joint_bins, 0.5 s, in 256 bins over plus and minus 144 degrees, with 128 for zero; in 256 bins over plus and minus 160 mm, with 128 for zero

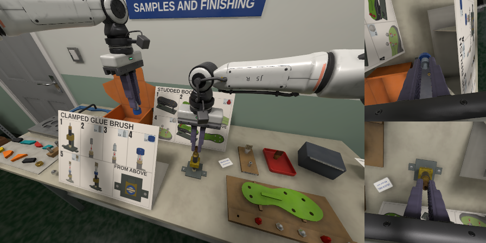R joints 112 9 -107 82 -66 80 -105, 468 -4 161, 0 0 -100, 12 99 0, 11. L joints 128 29 -120 68 124 -95 112, 538 236 294, 0 0 -100, -99 16 0, 17. Torso joints 387. Base. Camera 157 11 511, 80 10 -60, 13 -99 0

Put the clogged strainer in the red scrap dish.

129 141 127 133 126 130 121 0 128 128 128 128 128 128 128 1 128 128 128 128
